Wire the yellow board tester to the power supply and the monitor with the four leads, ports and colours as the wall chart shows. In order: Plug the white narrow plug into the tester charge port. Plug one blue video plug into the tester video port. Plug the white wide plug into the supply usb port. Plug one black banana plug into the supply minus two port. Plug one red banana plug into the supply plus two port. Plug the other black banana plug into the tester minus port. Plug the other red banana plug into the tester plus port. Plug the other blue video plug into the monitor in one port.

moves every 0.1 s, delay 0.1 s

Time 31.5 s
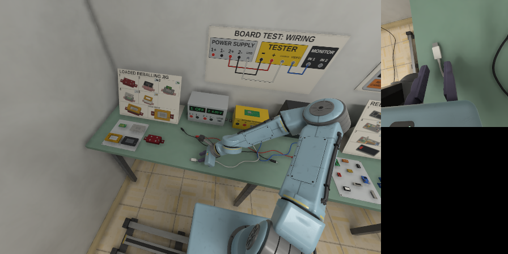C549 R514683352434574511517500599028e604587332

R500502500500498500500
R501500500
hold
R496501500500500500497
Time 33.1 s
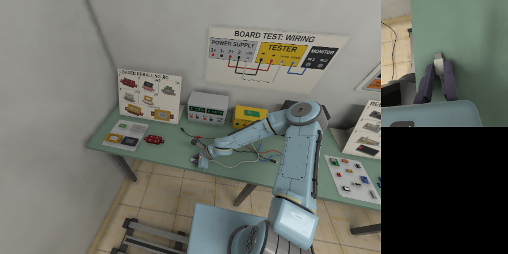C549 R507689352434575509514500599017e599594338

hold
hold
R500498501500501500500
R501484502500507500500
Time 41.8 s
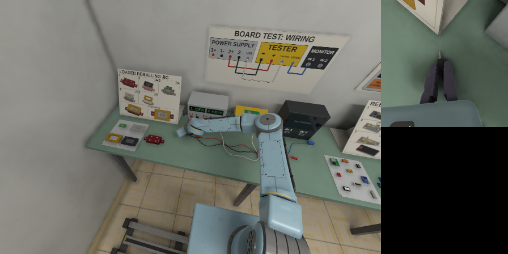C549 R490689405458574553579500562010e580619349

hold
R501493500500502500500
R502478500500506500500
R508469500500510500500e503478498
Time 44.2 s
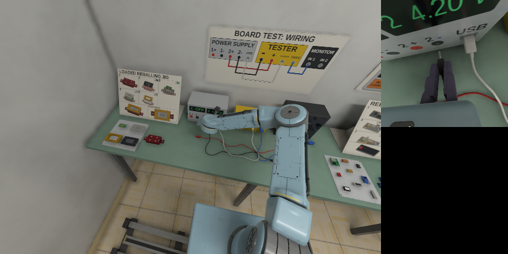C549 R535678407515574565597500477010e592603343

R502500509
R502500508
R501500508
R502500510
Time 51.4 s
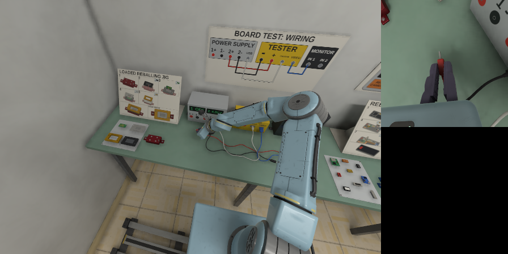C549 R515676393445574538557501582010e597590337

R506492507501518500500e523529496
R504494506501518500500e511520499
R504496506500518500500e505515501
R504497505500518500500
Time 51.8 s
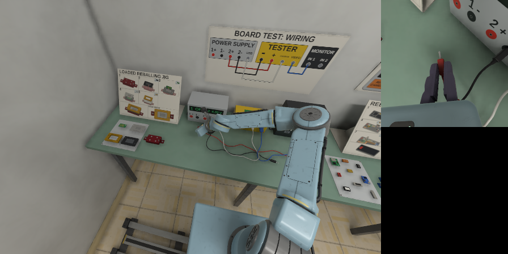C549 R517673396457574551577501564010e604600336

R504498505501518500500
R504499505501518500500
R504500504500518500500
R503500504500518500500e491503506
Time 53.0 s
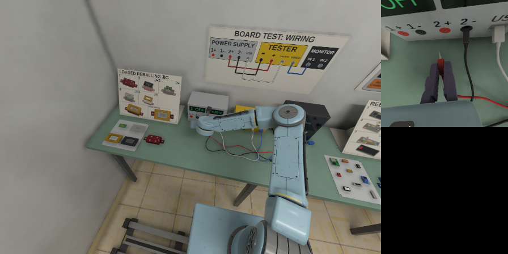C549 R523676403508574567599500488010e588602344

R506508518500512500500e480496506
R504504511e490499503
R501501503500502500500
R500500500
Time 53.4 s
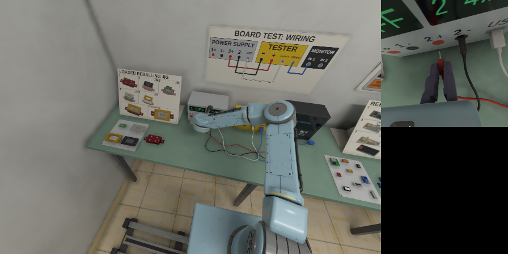C549 R525678408515574565597500477010e582601346

hold
hold
hold
hold
R501501505
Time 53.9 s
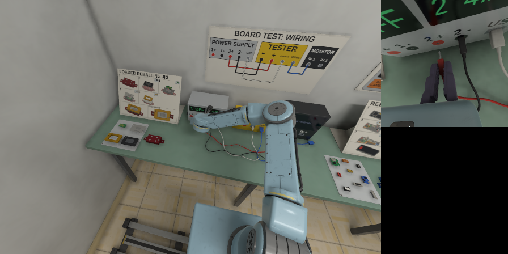C549 R525678408515574565597500477010e582601346

R503501510
R503501510
R502500508
R502500508
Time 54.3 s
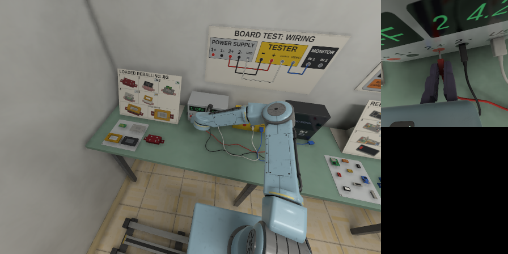C549 R526679412515574565597500477010e582602346

R502500510
R503500513
R503500513
R503500511e501506501
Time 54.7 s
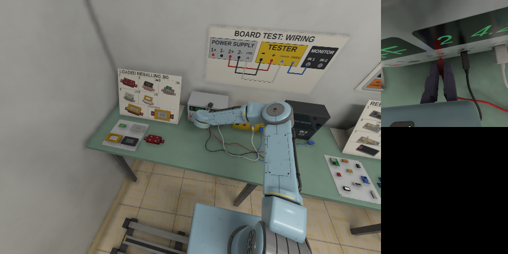C549 R527678416515575565597500477010e581603347

hold
R501500502
R500500499
R500500498
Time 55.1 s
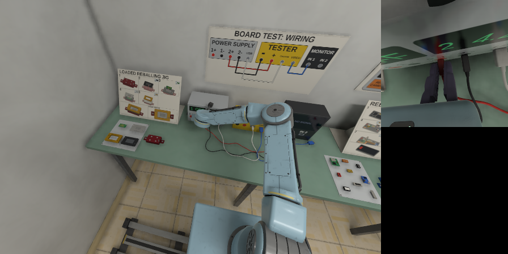C549 R526679415515574565597500477010e582603347

hold
hold
R500500498500500500509
R501500499500500500510
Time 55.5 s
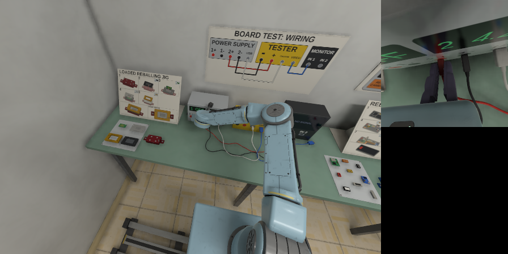C549 R526679415515574566597500477010e582603347

R501500499500500500508
R501497499500501500500
R500487492500503500500
R500477485500506500500
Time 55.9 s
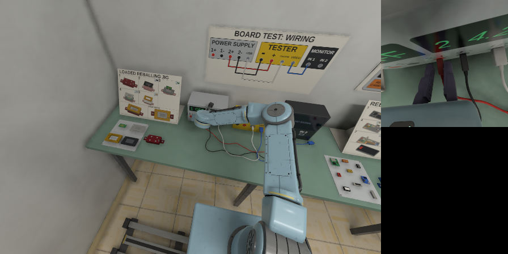C549 R527677414516574565597500475018e582601346

R507476479500511500500e499478495
R516482476499516500500e502481494
R526491475499518500500e505485494
R531498476500519500500e509489494
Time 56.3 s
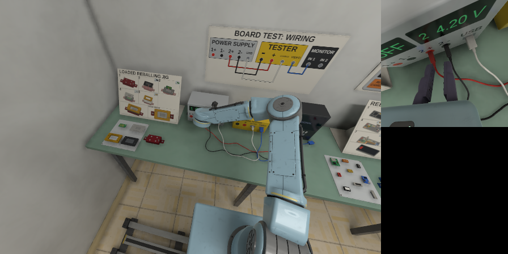C549 R533668404529574560590500456018e583592344

R535501476500520500500e510492494
R536502476499519500500e512493493
R535502476499519500500e513494493
R536502475500519500503e513496493
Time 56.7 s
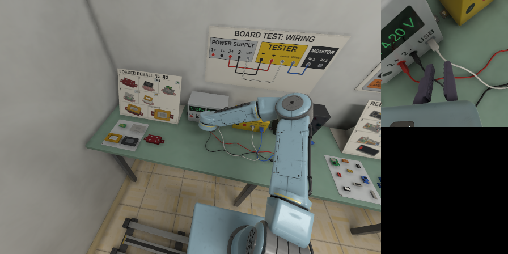C549 R548669393545574549573501432018e589589340

R535502475500519499500e515496492
R535502475499519500500e517496491
R535503475499519500500e517497491
R536503474500519500500e518498490
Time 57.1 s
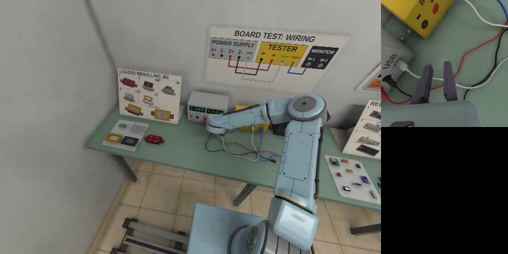C549 R564670382557575534551500414021e596587336

R535503475500518500500e520500489
R536503474500519500500e521501488
R537504473499519500500e523502486
R536504473499518500500e523502485
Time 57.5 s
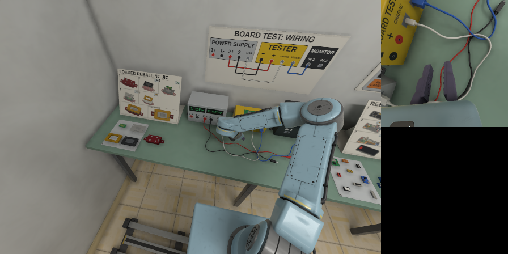C549 R580671370564575517524500403021e606587330

R536504473500518500500e524503484
R536505473500519500500e525504482
R536505473500519500500e526504480
R535505474500519500500e524505480
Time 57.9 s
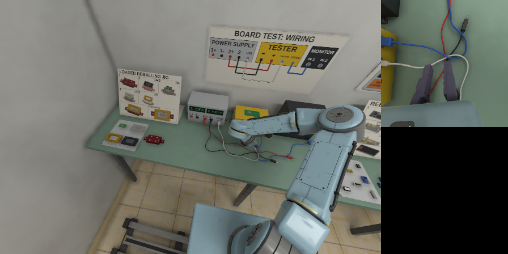C549 R595673358566575498497501400021e617588322

R531508476499519500500e522509483
R525513480499519500500
R516520487500519500500
R506525494500517500500
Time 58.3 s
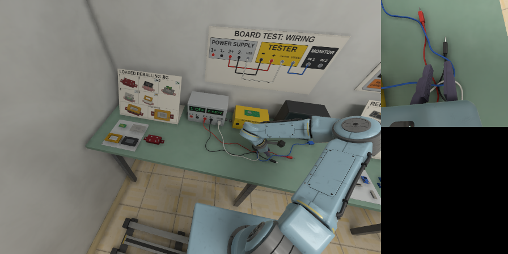C549 R606679350563575479468500405021e625594317

R501517497500510500500
R500505499
hold
hold
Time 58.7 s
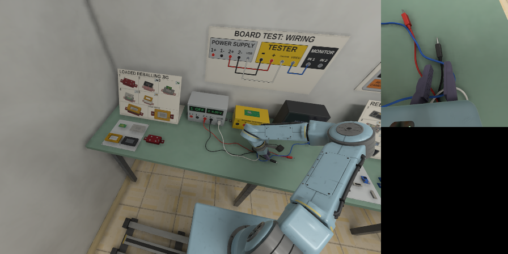C549 R606683349561575473459500409021e626599318

R507502497500501500500
R514505494499501500497e509503491
R516507494e510507491
R513507495
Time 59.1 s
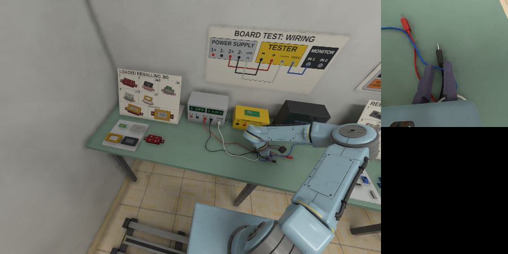C549 R611685347560575472459499409018e628600315

R509507496
R506508498500500500494
R504507501
R502505502
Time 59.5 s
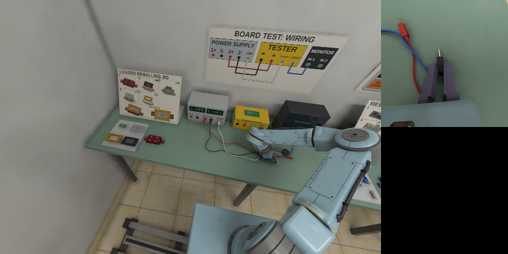C549 R614689346560575472459499409012e630602314

hold
R500502501
R500502501500500500494
R500502501500500500494
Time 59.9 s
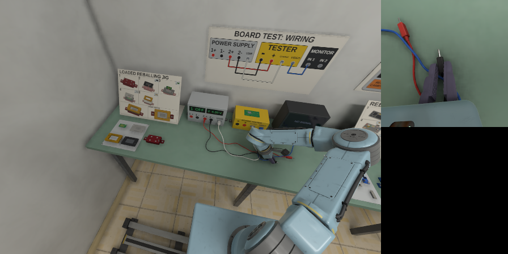C549 R614689347561574472458500409011e630602315

R500502500500500500495
hold
R500494501500496501500
R500479502500489501500
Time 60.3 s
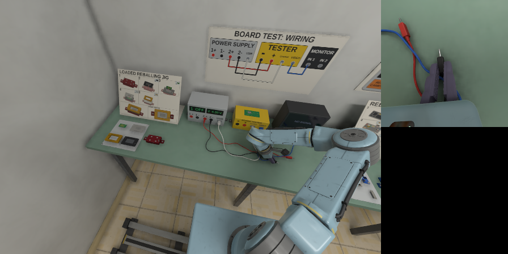C549 R614688346561575473461499408010e630601314

R497470505500484500500e497471493
R492475510500482500500e494476497
R489485514500482500500e492484502
R485490517500482500500e490488506
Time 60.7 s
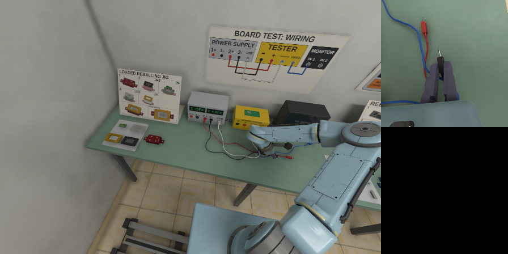C549 R612677351566575490485499401010e627590313

R483493518500482500500e488490509
R483495519501482500500e490493508
R483495519501482500500e491495507
R482496519500482500500e491496507
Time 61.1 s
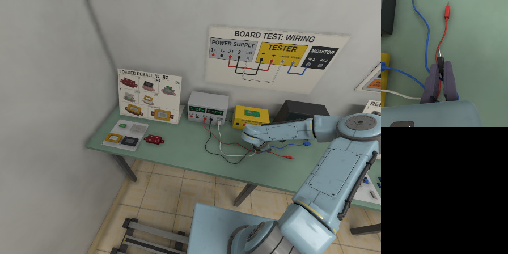C549 R604675359566575508513500401010e623587317

R481496519500482500500e491496507
R482497519500481500500e494497505
R482498518500482500500
R482499518500482500500
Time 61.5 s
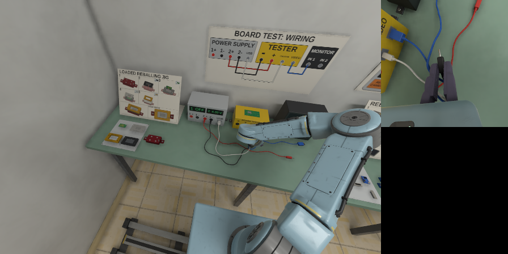C549 R596674367561575526539499408010e619586319

R482499518500482500500
R483500518501482500500e498502503
R481500518501482500500e499504503
R481501518500482501500
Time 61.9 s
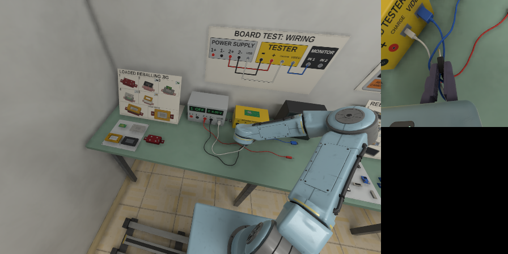C549 R588673375552574542563500422010e617586321

R482502518500482501500
R483502517500482500500
R482502517500482500500e501506502
R481502517500482500500e503508501
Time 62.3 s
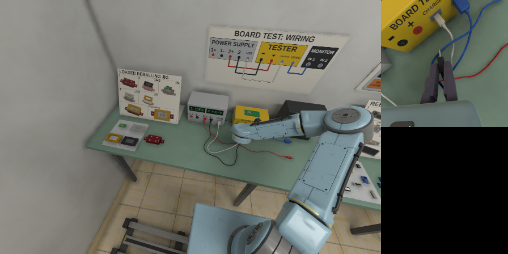C549 R580674383539575554582499443010e617587322

R484503518500482500500
R486504520500482500500
R491507522500483501500
R497510524501484501500
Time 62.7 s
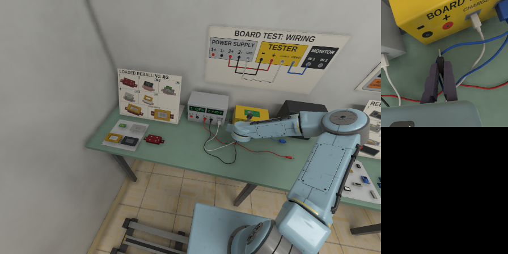C549 R574676392523575562594499467010e618591323

R501508519501488500500e507514499
R502504509e506508498
hold
hold
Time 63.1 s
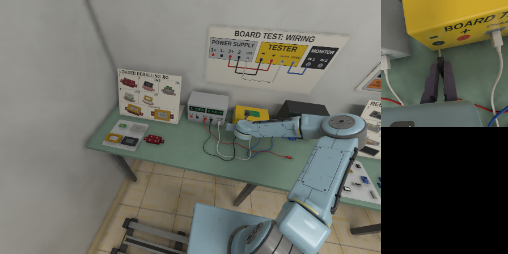C549 R575679397516574565597500477010e620595323

hold
hold
R501501504500499500500
R502501509
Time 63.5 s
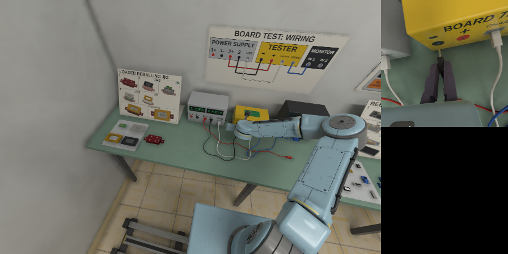C549 R575679398515574565597500477010e620595323

R503501511499499500500
R502500511
R503500512
R503500514
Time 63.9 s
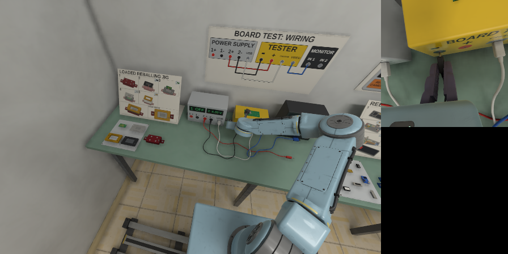C549 R576679402515575564598499478010e619595324

R502500511501500500500
R501500507
R500500502
R499500498e504504498
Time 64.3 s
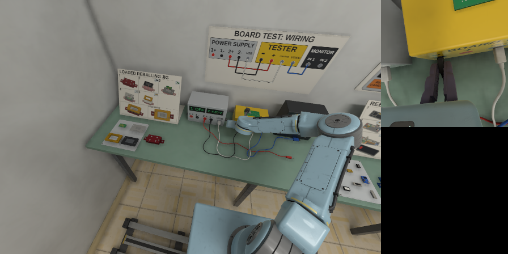C549 R576679403515575564598499478010e618595324

R499500497e504504498
Re501500499
hold
hold
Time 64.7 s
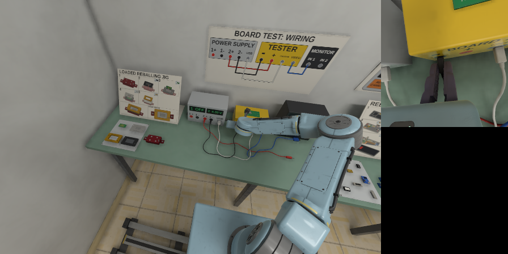C549 R576679403515574565598500478010e619596324

R500500498500500500508
R500500498500500500510
R501500499499500500508
R501497499
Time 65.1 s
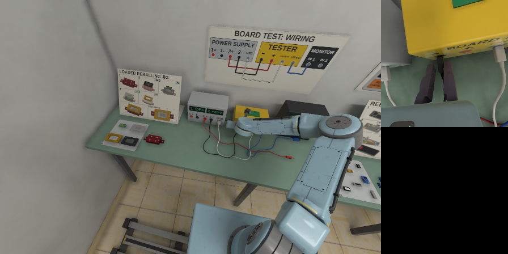C549 R576679402515575565598500478020e619596324

R500487492500502500500
R500478484500505501500
R505477480500511501500e500478491
R512482479500516500500e500482492
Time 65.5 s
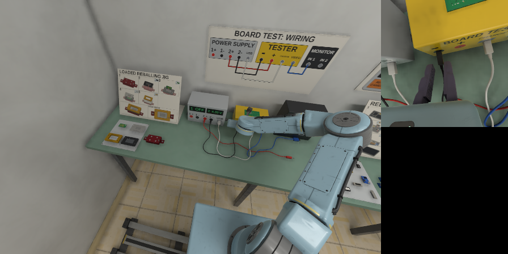C549 R577671397520575563595500470018e619588321

R519490479500519500500e501487493
R524497481500519500500e502492494
R526501481500519500500e502494495
R525502481500519500503e502495495
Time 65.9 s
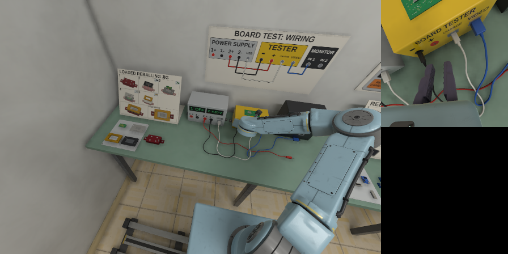C549 R587669388537575555583501444018e620584318

R525502481499518500503e503496495
R526502481499518500500e504497494
R527502481500519500500e504498494
R526502480500519500500e504499494
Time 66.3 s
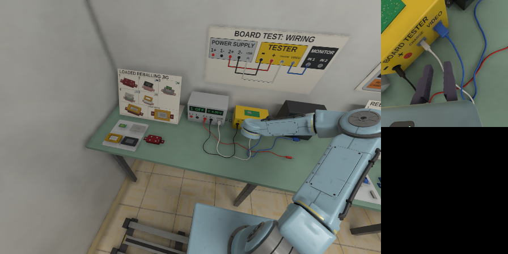C549 R598670379550575543564501423021e622583315

R526502480499519500500e505499494
R526503479499519499500e506501494
R526504479500519500500
R527505479500519500500
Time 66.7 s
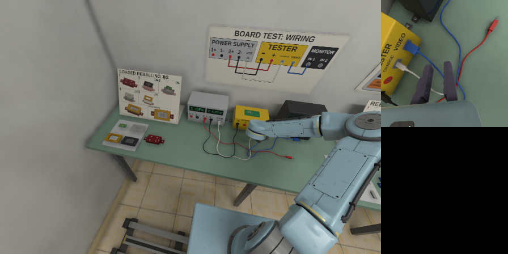C549 R609671370560575526540500408021e625583311

R527504479500519500500
R526505479500519500500e510504491
R526505478500518500500e511506490
R525506479499518500500e510507491
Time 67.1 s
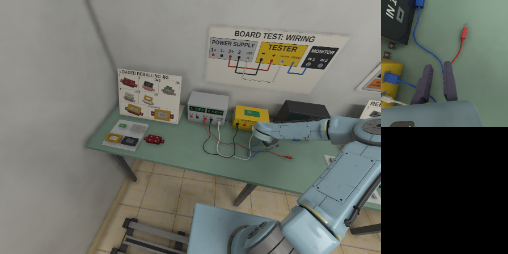C549 R621673360565575508512501401021e629585307

R523508481499518500500
R520513484500519500500
R513521488500519500500
R505525493500517500500e503525509
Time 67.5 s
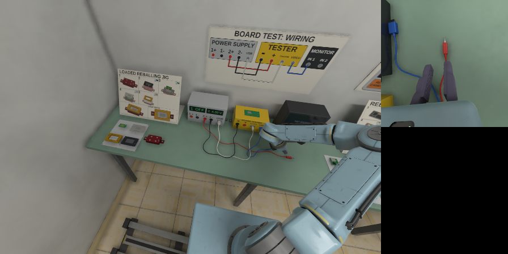C549 R629679353565575489483500401021e632590306

R501517497500511500500
R500506499
hold
R500500501
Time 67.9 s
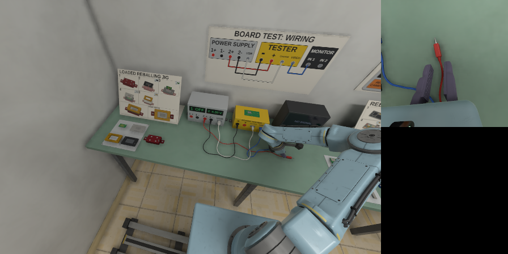C549 R630684352563575483474500404021e633595308

R502500500
R508502499500498500500
R515504498500496499497
R517506497500496499497
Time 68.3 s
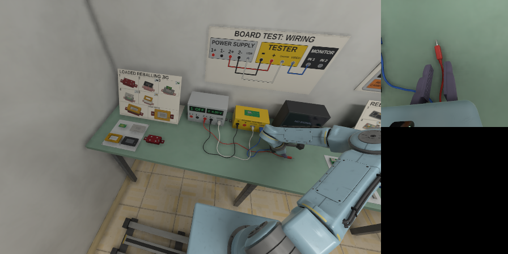C549 R633685352564575485477500403021e634595307

R515506497e507506492
R510507498500499500497
R507508499500499500491
R504507501
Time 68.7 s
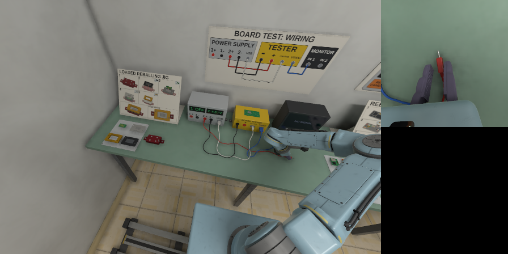C549 R638688351565575486479500402017e636597304

R502505503
hold
R500502502500500500488
hold
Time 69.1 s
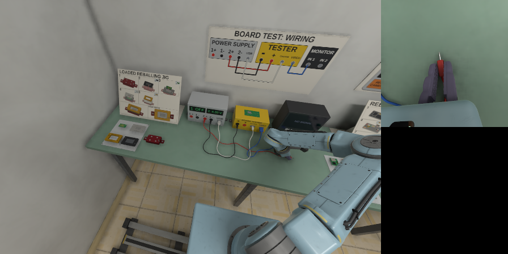C549 R638689352565575486479500402011e636598305

hold
hold
R500499501500498501500
R499485502500492501500
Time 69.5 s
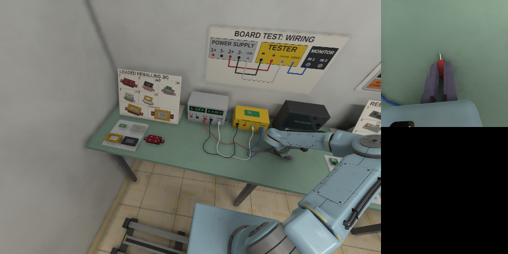C549 R638688352565575486480500402010e636597305

R497470504501486500500e500474487
R490470508501483500500e498474489
R482480513500482500500e494481498
R476487516500481499500e492489505
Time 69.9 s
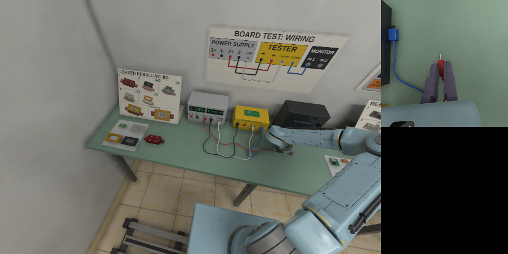C549 R634677355566575503504500400010e634587301

R473492517500481500500
R472495518500481500500
R472495519500481500500
R472495518500481500500e494497507
